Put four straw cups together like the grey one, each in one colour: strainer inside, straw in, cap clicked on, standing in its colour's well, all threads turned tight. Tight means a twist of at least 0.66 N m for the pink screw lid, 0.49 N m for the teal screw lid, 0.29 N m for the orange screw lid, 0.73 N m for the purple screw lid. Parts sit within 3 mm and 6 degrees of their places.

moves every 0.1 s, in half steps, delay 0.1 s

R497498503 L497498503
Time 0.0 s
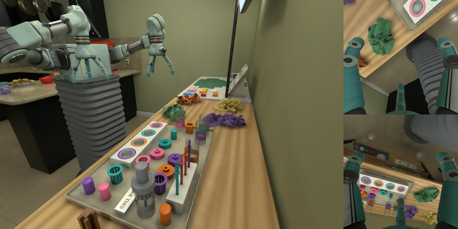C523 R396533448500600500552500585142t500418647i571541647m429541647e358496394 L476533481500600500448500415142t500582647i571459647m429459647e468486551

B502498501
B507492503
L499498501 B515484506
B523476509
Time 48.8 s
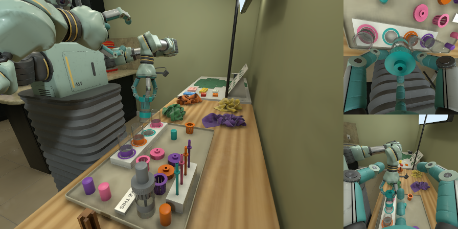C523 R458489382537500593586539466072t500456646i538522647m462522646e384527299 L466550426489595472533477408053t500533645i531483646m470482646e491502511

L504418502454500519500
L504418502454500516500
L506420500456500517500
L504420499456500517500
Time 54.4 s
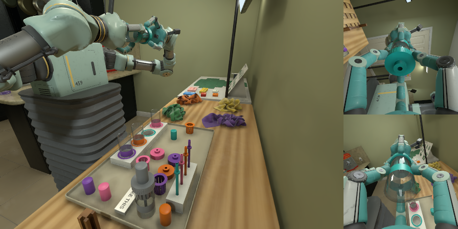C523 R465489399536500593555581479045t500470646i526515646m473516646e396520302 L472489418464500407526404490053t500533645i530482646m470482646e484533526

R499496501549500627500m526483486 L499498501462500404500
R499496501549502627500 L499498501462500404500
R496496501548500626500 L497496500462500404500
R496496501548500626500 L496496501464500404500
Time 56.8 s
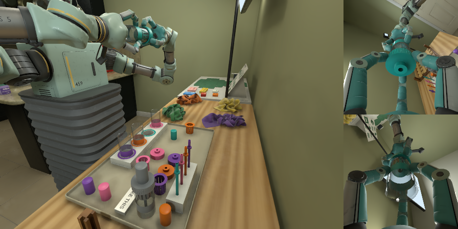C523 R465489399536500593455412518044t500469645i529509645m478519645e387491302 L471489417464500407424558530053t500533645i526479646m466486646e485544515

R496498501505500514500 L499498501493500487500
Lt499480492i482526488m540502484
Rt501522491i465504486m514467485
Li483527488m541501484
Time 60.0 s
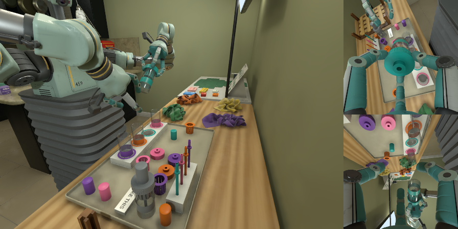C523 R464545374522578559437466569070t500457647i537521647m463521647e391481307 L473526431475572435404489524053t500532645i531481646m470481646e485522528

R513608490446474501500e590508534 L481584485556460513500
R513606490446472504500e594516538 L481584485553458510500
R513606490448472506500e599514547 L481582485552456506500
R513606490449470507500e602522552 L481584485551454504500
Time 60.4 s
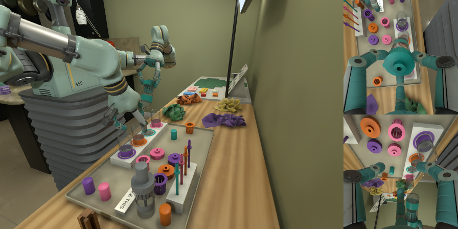C523 R466561372514591539428483567070t500457647i537521647m463521647e402482310 L471539429481586453402479500053t500532645i531481646m470481646e488519521

R513606490450470509500e600534554 L481584485551454501500
R513602493453472509500e596542555 L479586484550452497500
R510594493457474510500e590542558 L481584483548452496500
R509574495466478508500e574536551 L482580484544452491500
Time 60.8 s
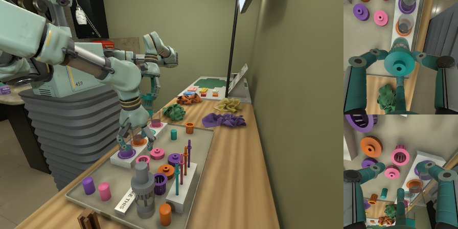C523 R469581369504599511417497556070t500457647i537521647m463521647e421488321 L468556427492597479408484465053t500532645i531481646m470481646e493517503

R504554496474484508500e553536535 L483572485538456491500
R501530499484490504500e531528521 L485556490530466491500
Re514522506 L487540493523476492500
L492522497
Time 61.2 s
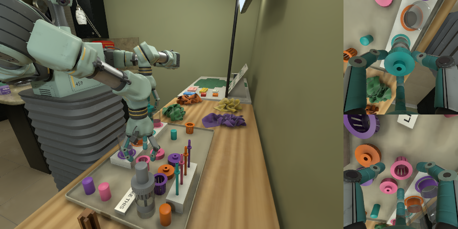C523 R470588368500600500413500550070t500457647i537521647m463521647e427492325 L466566425498600496416496445053t500532645i531481646m470481646e494518492

L494508500506494497500
hold
hold
hold
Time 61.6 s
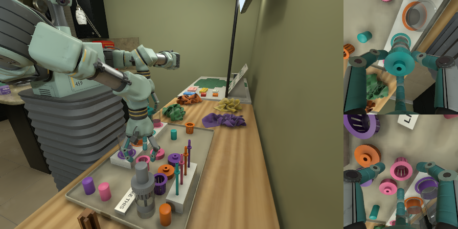C523 R470589368500600500413500549070t500457647i537521647m463521647e428493325 L465568425500600500419500442053t500532645i531481646m470481646e494518488

R499506501t500502500i497499500m503498500 L499502501
R499518501t500507499i491495498m509495498 L497508503500498500500
R497532503t500503499i496498499m504498499 L497514503500488500500
R497538503t500500501i501500500m499501500 L497516503500476500500
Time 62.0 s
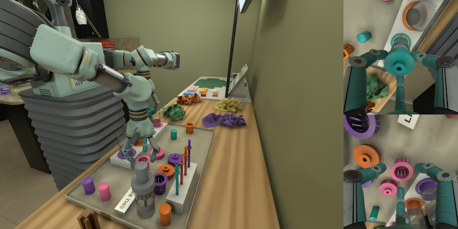C523 R470591368500600500413500549058t500462646i532518646m468518645e428494325 L465570425500600500420500441053t500532645i531481646m470481646e494519488

R496534501t500498501m497502501 L497516500500464500500
R497526500 L497516500500456500500
L497514500500452500500
R499506501i500501500 L497514500500454500500
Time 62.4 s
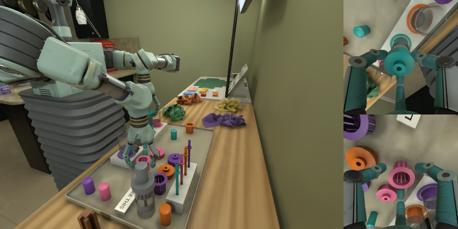C523 R470596368500600500413500549064t500460647i535520646m465520646e429497326 L465572425500600500432500427053t500532645i531481646m470481646e494522488

L499516501500464500500
L499520501500476500500
L499520501500486500500t500482494i468514485m530516486
L499518501
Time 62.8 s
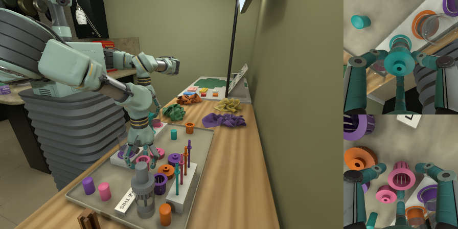C523 R470597368500600500413500549064t500460647i535520646m465520646e430498326 L465576425500600500449500414053t500532645i530481646m470481646e493527489

hold
hold
hold
R496498501t500505500i497498500m503498500 Lt500486496i476511491m524511491
R494500500t500506500i496497500m504498500 L499498501t500495499i491504498m509504498
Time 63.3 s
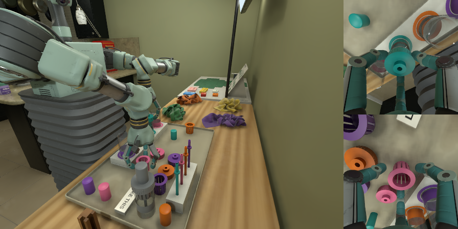C523 R470597368500600500413500549064t500460647i535520646m465520646e430498326 L465577425500600500450500414053t500532645i530481646m469482646e493528489

Rt500506500m504498500 Lt500501500i501500500m499500500
Rt500506500i496498500m504498500 L499494501t500502500i502499500m499499500
Rt500506500i496498500m504498500 L497480503t500503500i502498500m498498500
Rt500506500i496498500m504498500 L501462504t500503500i503498500m497498500
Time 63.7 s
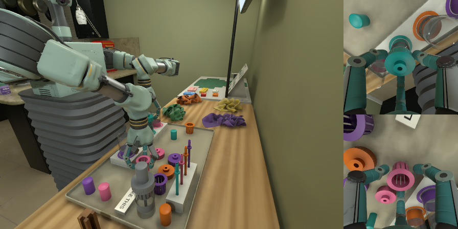C523 R469597368500600500413500549051t500468647i530517646m470517646e429498325 L465577425500600500450500414058t500535646i532481646m467481646e493527489

Rt500506500i496498500m504498500 L518444510t500508500i506496500m494496500e504468513
Rt500506500i496498500m504498500 L541436519i505498500m495498500
Rt500506500i496498500m504497500 L573438533t500506500
Rt500506499i496498500m504497500 L596444544
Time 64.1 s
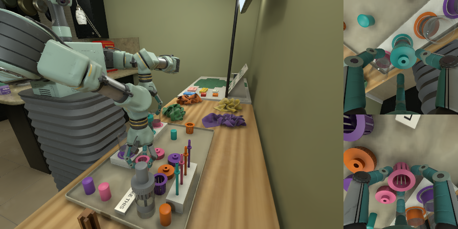C523 R469597368500600500413500549041t500475647i526515646m474515646e429498325 L468570426500600500450500414069t500541646i537478646m463478646e494523490

Rt500506499i496498500m504497500 L612452551
Rt500503499i498498499m503498499 L617456554i501500500
Rt500506498i492495497m508495497 L619458556
R499494501t500510495i487492494m513492494 L619460553
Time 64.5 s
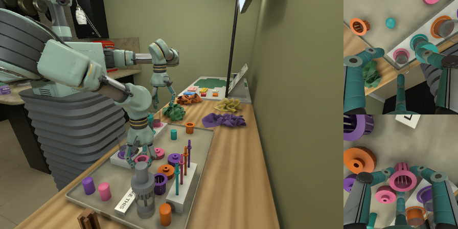C523 R469597368500600500413500549036t500479647i524514647m476514647e429498325 L485562434499600500450500414072t500544646i538478646m462478646e493514502

R499476501t500511495i486492494m514492494 L619460553
R498448504 L616460553
R498414516500498500500 L609462551
R499390534500494500500e494426520 L599464547
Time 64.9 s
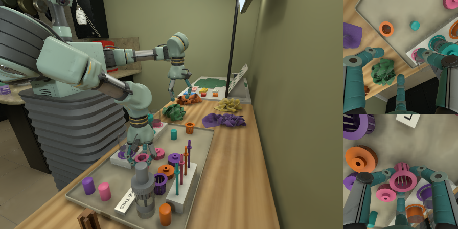C523 R469593368500600500413500549034t500480646i523514646m477514646e428494325 L507555443499600500450499414072t500544646i538478646m462478646e491505512

R500384564500492500500 L578472536
R500392588500492500500 L556478527
R501408609500492500500 L532486516
R504422620500492500500
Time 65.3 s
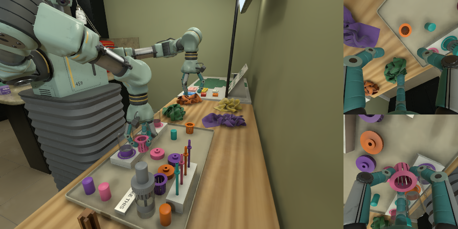C523 R470577376500600500411500546034t500480646i523514646m477514646e429484330 L520551449499600500450499414072t500544646i538478646m462478646e491502512

R506434629500492500500
R505444633501492501500
R506452637501492501500
R505456639501490501500
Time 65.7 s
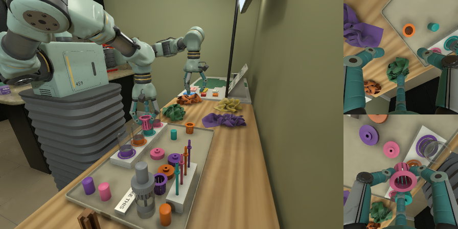C523 R471565397500600500409501542034t500480646i523514646m477514646e435477343 L522551450499600500450500414072t500544646i538478646m462478646e490502512

R506462640500490500500
R503466640501492499500
R503476640501492499500
R503486637501492499500
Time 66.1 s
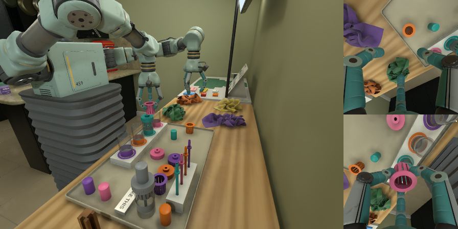C523 R473558423500600500407500537034t500480646i523514646m477514646e444474366 L522551450500600500450500414072t500544646i538478646m462478646e490502512

R504508623501492499500
R501528603500494500500
R501540568500494500500
R500542538 L497498497
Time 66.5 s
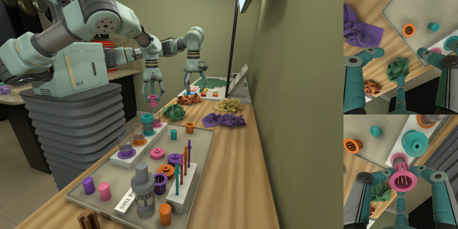C523 R473559441500600500406500534034t500480646i523514646m477514646e447477380 L522551450500600500450500414072t500544646i538478646m462478646e490502512

R500530514
R497516503
R496504498501500499500
hold
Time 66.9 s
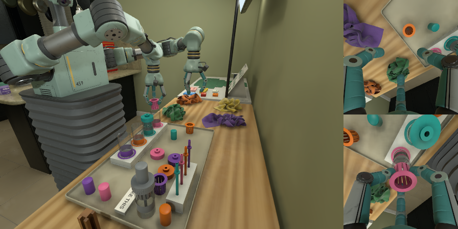C523 R474565446500600500405500532034t500480646i523514646m477514646e450481385 L522551450500600500450500414072t500544646i538478646m462478646e491502512

Rt500509496m514492493
hold
hold
hold
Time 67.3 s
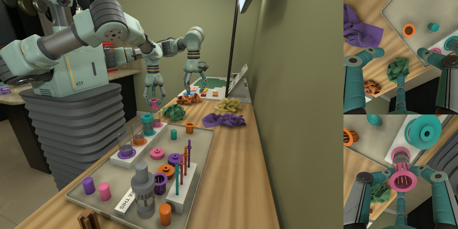C523 R474565446500600500405500532033t500479646i523514646m477514646e450481385 L522551450500600500450500414072t500544646i538478646m462478646e491502512

R496496496 L497496497
hold
hold
hold
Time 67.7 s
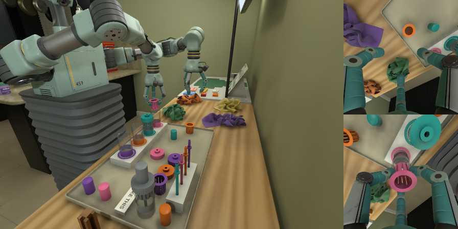C523 R474565446500600500405500532033t500479646i523514646m477514646e449481385 L522551450500600500450500414072t500544646i538478646m462478646e491502512

hold
R500506500
R503514500
R503522500
R500524500
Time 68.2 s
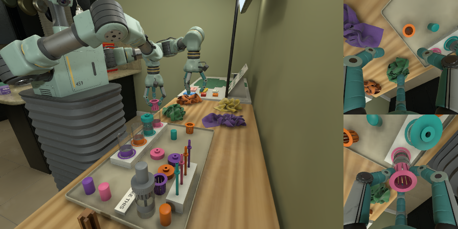C523 R474567446500600500405500532033t500479646i523514646m477514646e450483385 L522551450500600500450500414072t500544646i538478646m462478646e491502512

R499528501
R497532500
R497528500
R496522498i486493494m513492495
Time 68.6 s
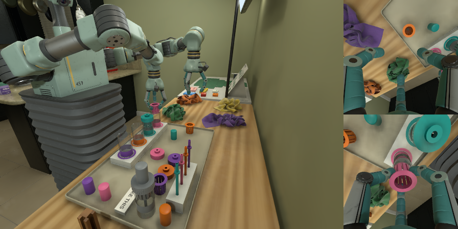C523 R475573446500600500405500532033t500479646i523514646m477514646e451486386 L522551450500600500450500414072t500544646i538478646m462478646e491502512

hold
R496504498
hold
hold
R499500499t500504498i493496497m507496497
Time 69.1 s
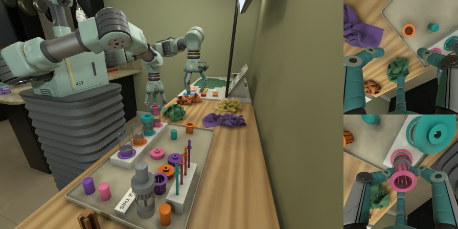C523 R474574446500600500405500532034t500479646i523514646m477514646e452487386 L522551450500600500450500414072t500544646i538478646m462478646e491502512

R499502499t500499500i500499500m501500500
R499504499t500499500i501501500m499501500
R496506498t500498500i502502500m497501500
R496508498t500497500i503502500m496502500
R496508498t500489500i508505501m492504501
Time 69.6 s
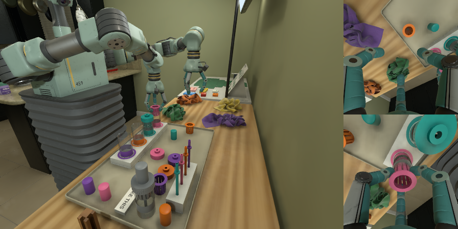C523 R475574446500600500405500532037t500477646i524514646m476514646e452487386 L522550450500600500450500414072t500544646i538478646m462478646e491502512

Rt500484500i515509501m485508501
R496508498i517510501m484509501
Ri517510502m495503500
Rt500498500i515509502m502499500
